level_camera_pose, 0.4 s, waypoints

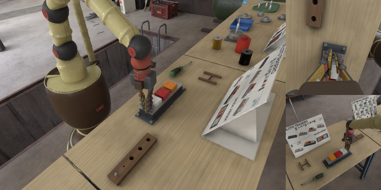R -32 561 579, 1 100 -1, -90 1 44, 8. Base. Camera 628, -5 65 76, 100 8 0
R492640395501600499410501544008 B500500500

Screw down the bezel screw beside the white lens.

R491640396500600500473501596006
